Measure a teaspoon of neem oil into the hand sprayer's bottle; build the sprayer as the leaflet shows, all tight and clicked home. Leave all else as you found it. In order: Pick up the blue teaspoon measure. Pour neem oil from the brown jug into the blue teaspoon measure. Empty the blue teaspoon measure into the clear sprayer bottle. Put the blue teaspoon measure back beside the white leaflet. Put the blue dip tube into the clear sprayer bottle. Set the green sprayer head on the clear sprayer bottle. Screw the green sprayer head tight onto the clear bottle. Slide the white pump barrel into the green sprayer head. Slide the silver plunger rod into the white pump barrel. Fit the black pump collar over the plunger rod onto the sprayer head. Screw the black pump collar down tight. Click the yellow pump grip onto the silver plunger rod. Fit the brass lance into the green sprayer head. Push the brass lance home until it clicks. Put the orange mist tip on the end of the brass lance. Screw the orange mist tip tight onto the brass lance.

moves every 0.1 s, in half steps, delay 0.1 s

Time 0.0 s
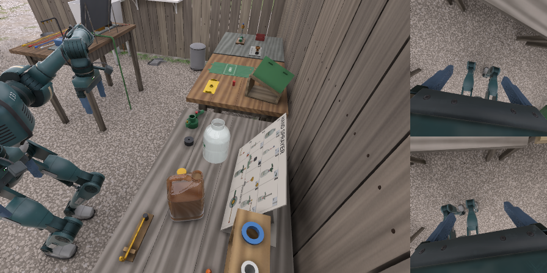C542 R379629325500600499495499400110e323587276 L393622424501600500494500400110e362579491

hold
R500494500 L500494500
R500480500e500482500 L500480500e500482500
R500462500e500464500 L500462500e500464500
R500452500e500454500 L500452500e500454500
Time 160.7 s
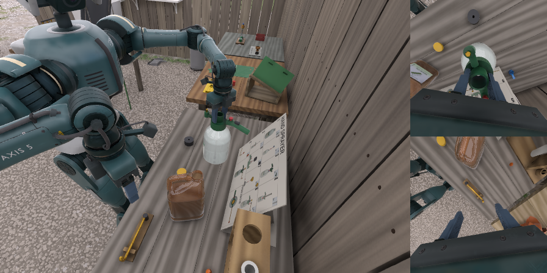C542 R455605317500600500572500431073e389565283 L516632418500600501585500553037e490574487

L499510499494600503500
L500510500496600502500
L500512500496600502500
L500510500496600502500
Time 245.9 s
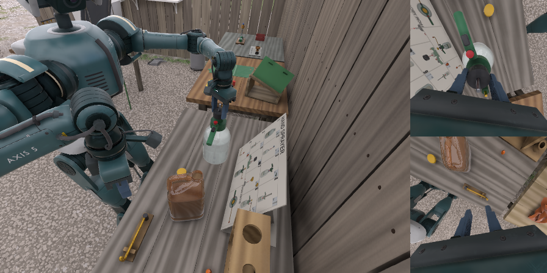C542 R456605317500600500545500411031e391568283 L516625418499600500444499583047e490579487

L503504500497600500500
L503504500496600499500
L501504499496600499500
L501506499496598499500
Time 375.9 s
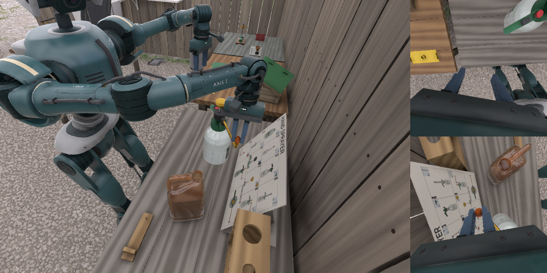C542 R527612367495598478403500526016e462563346 L495604477499600502448501414059e457571536

hold
hold
hold
hold
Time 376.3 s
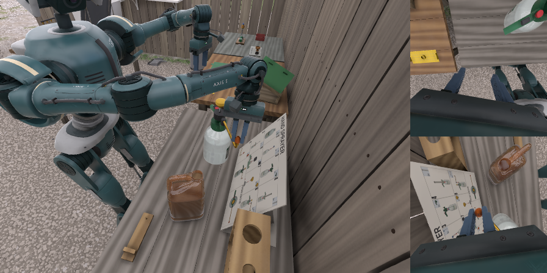C542 R527612367495598479403500526016e462563346 L495604477499600502448501414059e457571536

hold
hold
hold
hold
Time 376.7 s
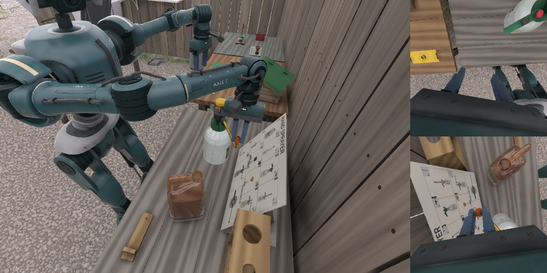C542 R527612367495598478403500526016e462563346 L495604477499600502448501414059e457571536

hold
hold
hold
hold
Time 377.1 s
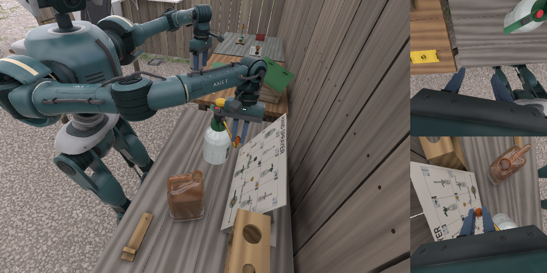C542 R527612367495598479403500526016e462563346 L495604477499600502448501414059e457571536

hold
hold
hold
hold
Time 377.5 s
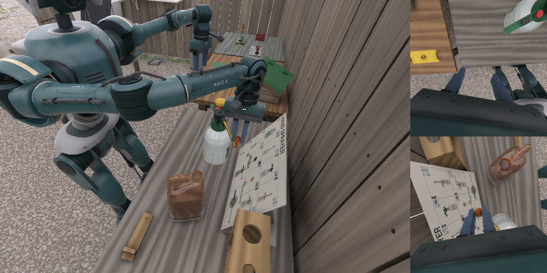C542 R527612367495598479403500526016e462563346 L495604477499600502448501414059e457571536

hold
hold
hold
hold
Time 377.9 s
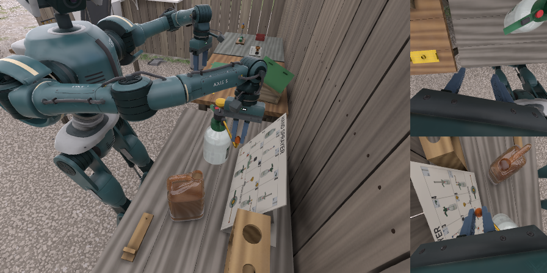C542 R527612367495598479403500526016e462563346 L495604477499600502448501414059e457571536

hold
hold
R500500500
R500500500500500500513
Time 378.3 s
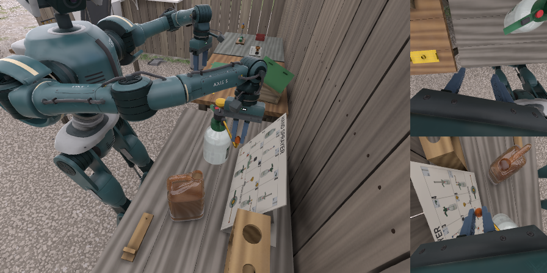C542 R527612367495598479403500526016e462563346 L495604477499600502448501414059e457571536

hold
hold
hold
R500500500501500499500
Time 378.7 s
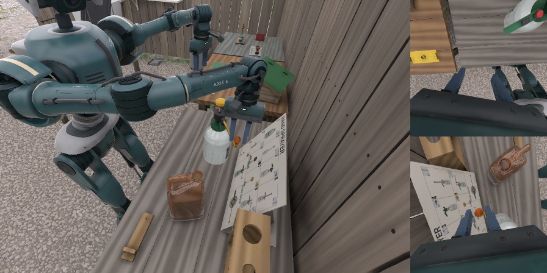C542 R527612367495598479403500526029e462563346 L495604477499600502448501414059e457571536

R500502500511500497500
R500502500522500493500
R500502500528500493500
R500500500528492493500
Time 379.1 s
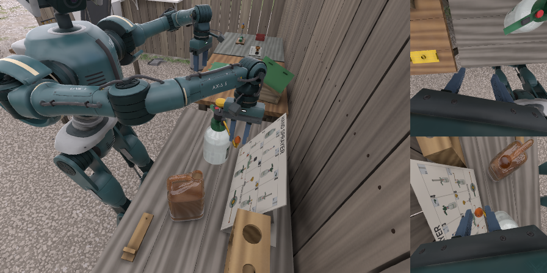C542 R527612367497599486403501526029e461564342 L495604477499600502448501414059e457571536

R500502503518456498500
R501500501508416500500
R501500501501392501500e497498500
R500500500500390500500
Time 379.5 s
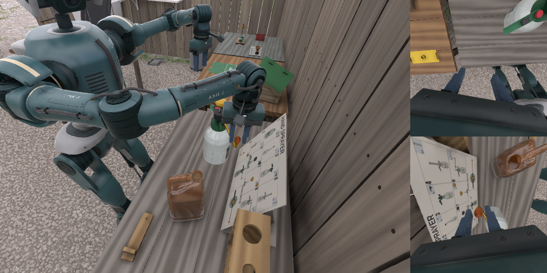C542 R527612368500600500400500495029e460566335 L495604477499600502448501414059e457571536

R500500500500388500500
R500500500500388500500
R500500500499390501500
R500500500499390501500e497496500
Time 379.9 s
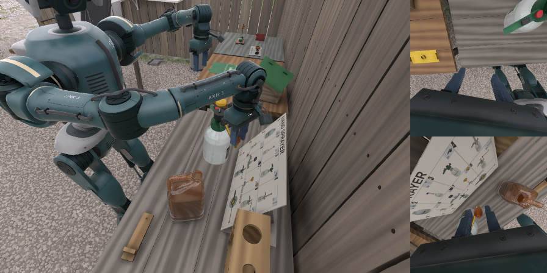C542 R527612368501600500434500425029e460566335 L495604477499600502448501414059e457571536

R500500500501390501500
R499500499501390501500
R499502499500388500500
R500500500500388500500e500498500
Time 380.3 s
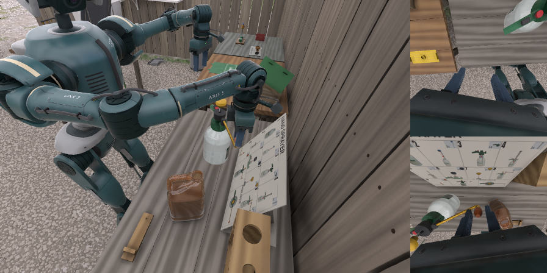C542 R527612368500600500507500400029e460566335 L495604477499600502448501414059e457571536

R500500500500390500500
R500500500500390500500
R500502500500390500500
R500500500500390500500e501494501
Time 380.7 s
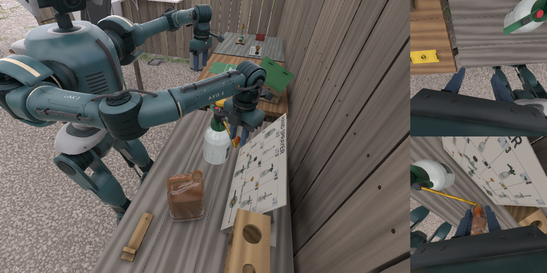C542 R527612368500600500577500436029e460567335 L495604477499600502448501414059e457570536

R500498500500388500500
R500498500500388500500
R500502500500388500500
R500502500500390500500
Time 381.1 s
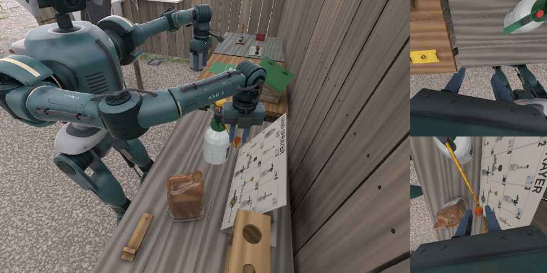C542 R527612368500600500599500511029e460566335 L495604477499600502448501414059e457571536

R500500500500390500500e500496500
R500498500500390500500
R500498500500388500500
R500502500500390500500
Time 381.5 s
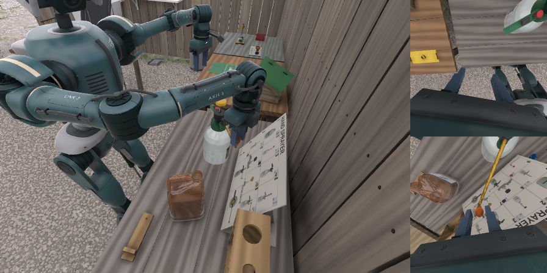C542 R527612368500600500561500579029e460566335 L495604477499600502448501414059e457570536

R501502501500388500500
R500500500500396500500e500496500
R500498500500432500500
hold
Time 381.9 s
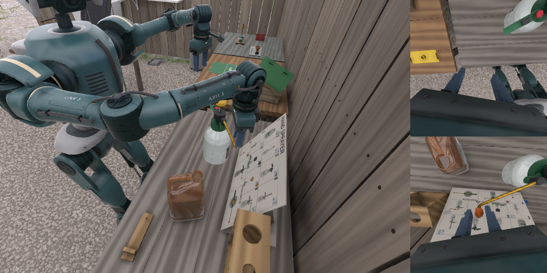C542 R527613368500600500487500599029e460567335 L495604477499600502448501414059e457571536

R500500500500496500500
hold
R500502500500500500471
hold
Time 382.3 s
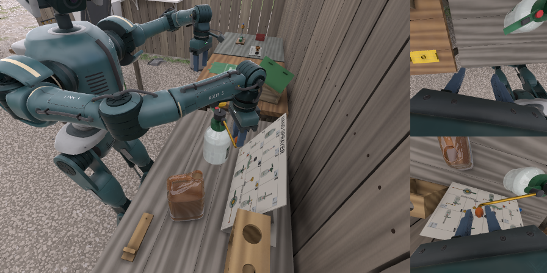C542 R527612368500600500476501597029e460567335 L495604477499600502448501414059e457571536

R500500500
hold
hold
hold
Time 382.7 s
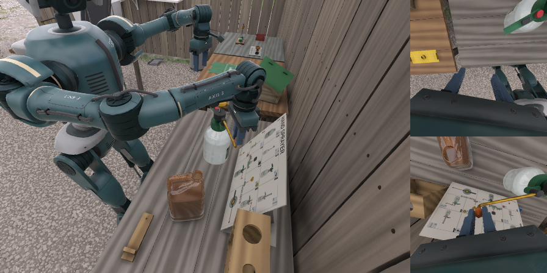C542 R527612368500600500476500597017e460567335 L495604477499600502448501414059e457571536

hold
hold
hold
hold
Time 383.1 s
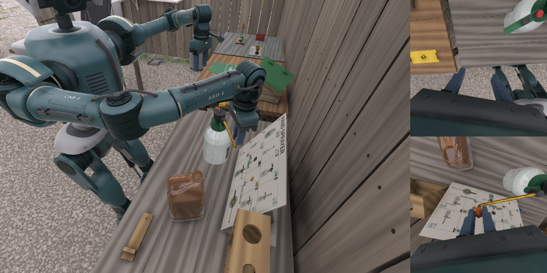C542 R527612368500600500476500597017e460567335 L495604477499600502448501414059e457571536

hold
R500500497500512500500
R500500497500548500500
R500502497500582500500
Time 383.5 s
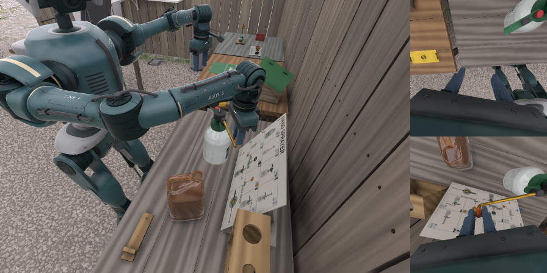C542 R527612368500600500479500598017e460567335 L495604477499600502448501414059e457571536

R500502497500596500500
R501502499500600500500
R501502499500600500500
R500502500499600499500
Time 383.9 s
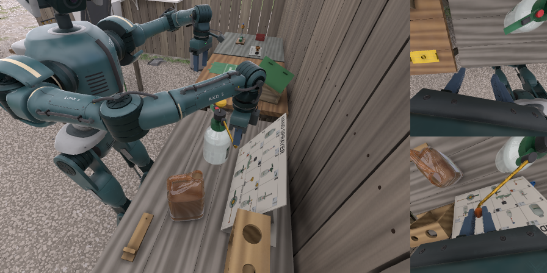C542 R527613368500600500541500591017e460568335 L495604477499600502448501414059e457571536

R499502499499598499500
R500502497500598500500
R501502499500598500500
R500502500500598500500
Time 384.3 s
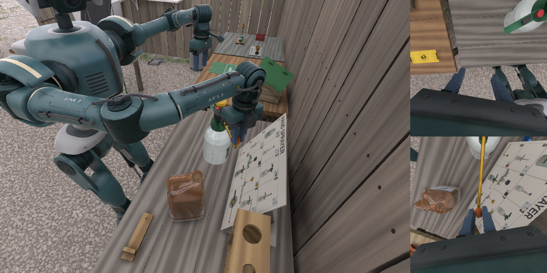C542 R527613368500600500591500542017e460569335 L495604477499600502448501414059e457571536

R500502500499598499500
R500502500499600499500
R500502500500600500500
R500502500500600500500
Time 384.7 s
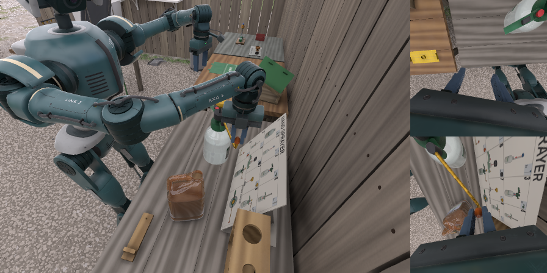C542 R527613368500600500596500473017e460570335 L495604477499600502448501414059e457571536

R501502499499598499500
R501502499499598499500
R501502499500600500500
R500502500500600500500
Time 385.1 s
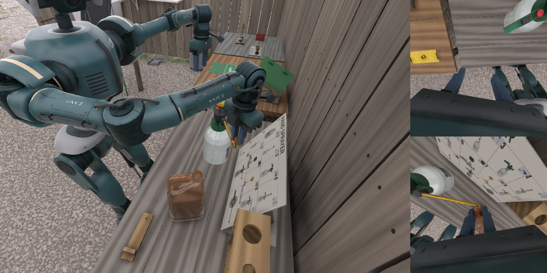C542 R527613368500600500555500416017e460571335 L495604477499600502448501414059e457571536

R500502500499600499500
R500502500499598499500
R500502500499600499500
R500500500500598500500
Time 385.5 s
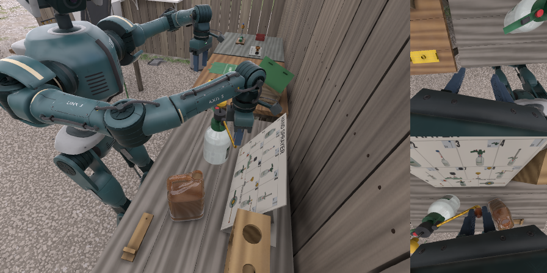C542 R527613368500600500486500401017e460572335 L495604477499600502448501414059e457571536

R500500500500596500500
R500502500500598500500
R500500500499598499500
R500500500499598499500
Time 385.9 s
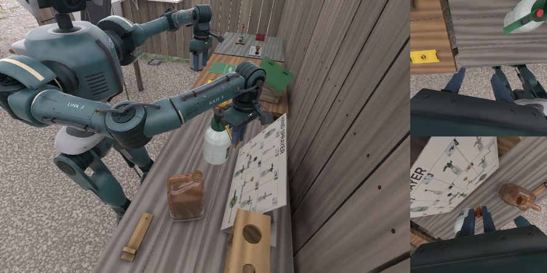C542 R527613368500600500425500434017e460574336 L495604477499600502448501414059e457571536

R500502500500600500500
R501502501500600500500
R501502501499598499500
R501502501499598499500
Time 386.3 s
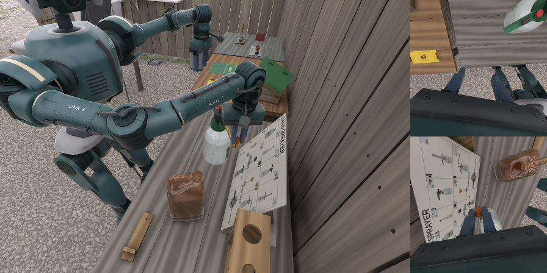C542 R527613368500600500400500499017e461576337 L495604477499600502448501414059e457571536

R501502501499598499500
R501502501500594500500
R500502500500558500500
R500500500499522499500
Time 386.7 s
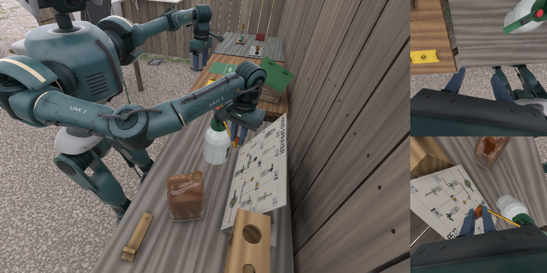C542 R527613368500600500423500564017e461577338 L495604477499600502448501414059e457571536

hold
hold
hold
R500500500500500500500
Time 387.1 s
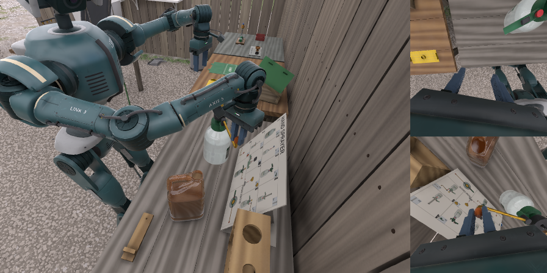C542 R527613368500600500430500571017e461578337 L495604477499600502448501414059e457571536

R500502500500500500510
hold
R501500499
hold
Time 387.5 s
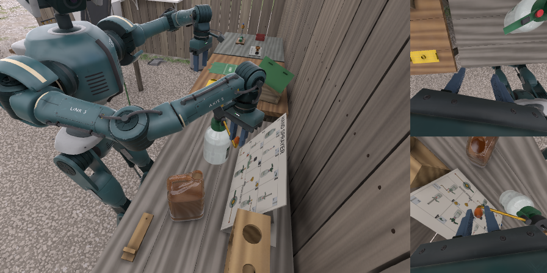C542 R527613368500600500430500571027e461578337 L495604477499600502448501414059e457571536

R501498501500492500500
R501500501500454500500
R500500500500414500500
R499500499500392500500
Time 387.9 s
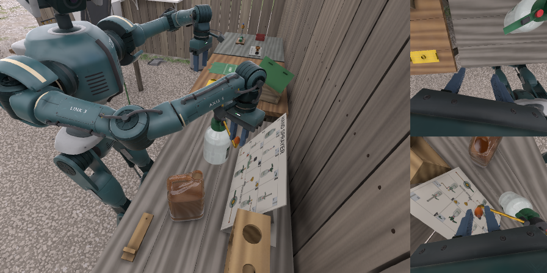C542 R527613368500600500421500562027e461577338 L495604477499600502448501414059e457571536

R500500500501388501500
R500500500501386501500e497490494
R500500500501386501500
R500500500500386500500
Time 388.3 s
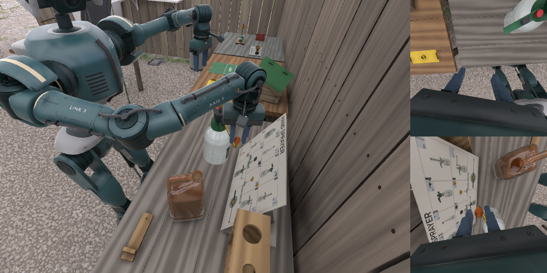C542 R527613368500600500401500487027e461576337 L495604477499600502448501414059e457571536

R501500501500386500500
R500500500500386500500
R500500500501386501500
R500500500501386501500e500490497
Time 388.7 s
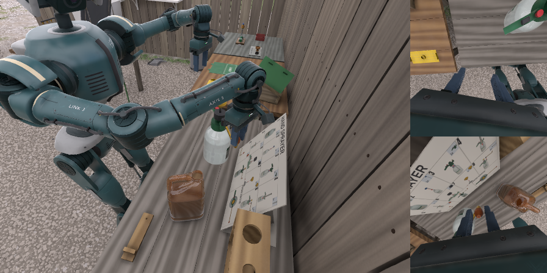C542 R527613368500600499442500418027e461576337 L495604477499600502448501414059e457570536

R500500500500386500500
R499500499500388500500
R500500500500388500500
R500500500500386500500
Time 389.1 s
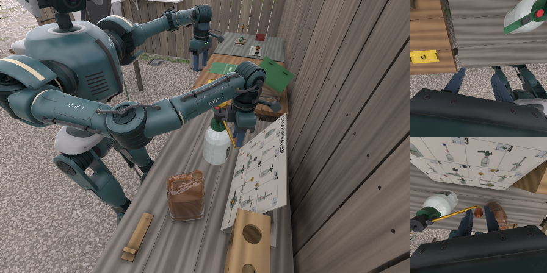C542 R527613368500600500520500402027e460574336 L495604477499600502448501414059e457571536

R500500500500386500500
R500500500499386501500e500490500 Le500502500
R500500500499386501500
R500498500501386501500
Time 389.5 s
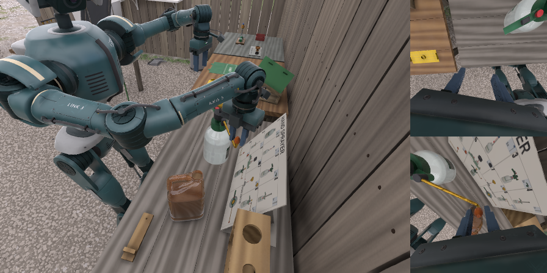C542 R527613368500600499585499447027e460574336 L495604477499600502448501414059e457571536

R500500500501386501500
R500500500500386500500
R500500500500386500500e500492497 Le500502500
R500500500500386500500
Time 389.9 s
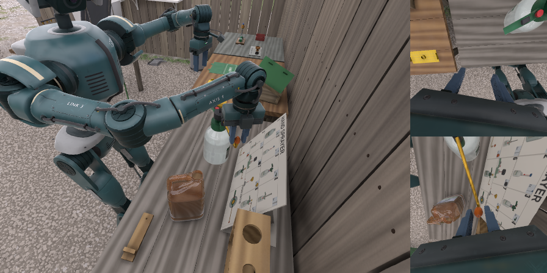C542 R527613368500600500596500527027e460573336 L495604477499600502448501414059e457571536

R501500499500388500500
R500502500500386500500
R500500500501386501500
R500500500501388501500
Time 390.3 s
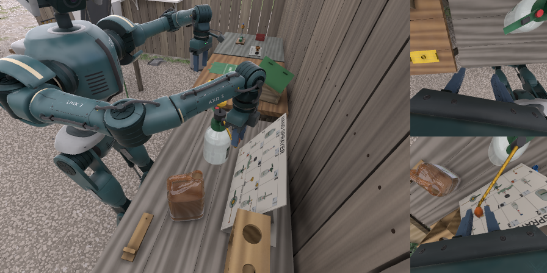C542 R527613368500600499546500589027e460572335 L495604477499600502448501414059e457571536

R500500500500394500500e497494497
R500500500500432500500 Le500500500
R500498500500474500500
hold
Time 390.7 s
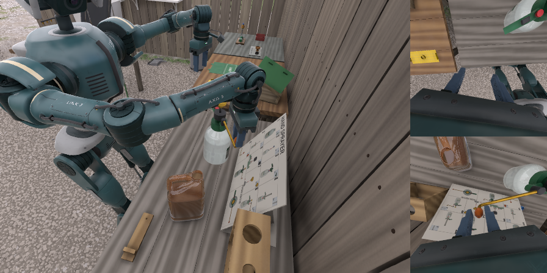C542 R527613368500600499479501598027e460571335 L495604477499600502448501414059e457572536

hold
hold
R500500500500500500473
hold
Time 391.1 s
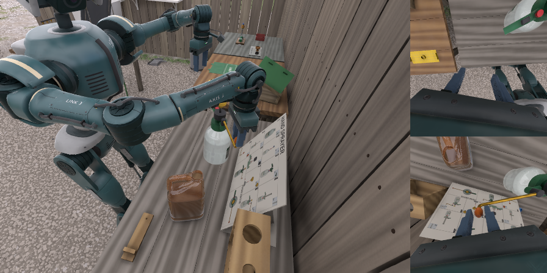C542 R527613368500600500477500597027e460571335 L495604477499600502448501414059e457571536

hold
hold
hold
hold
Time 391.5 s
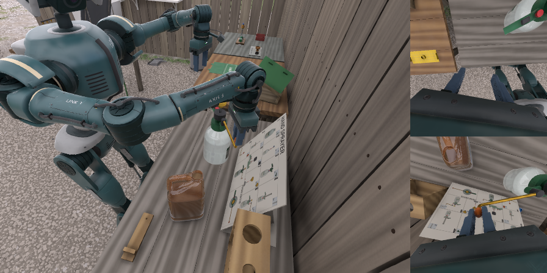C542 R527613368500600500477500597016e460571335 L495604477499600502448501414059e457571536

hold
R501500499500512500500
R501500499500548500500
R501502499500580500500
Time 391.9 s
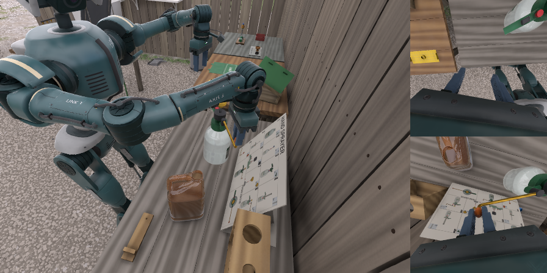C542 R527613368500600500480500598016e460571335 L495604477499600502448501414059e457571536

R501502499499596499500
R500502497499598499500
R499504499499598499500
R500502497500598500500
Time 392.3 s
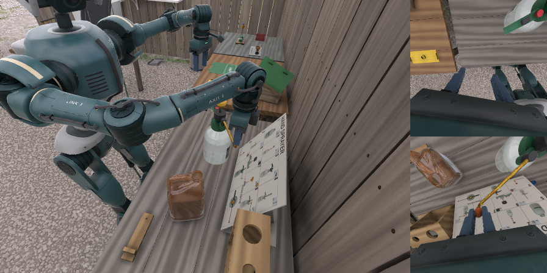C542 R527613368500600500542500591016e460572335 L495604477499600502448501414059e457571536

R501502499500598500500
R500502500500598500500
R500502500499598499500
R499502499499598499500
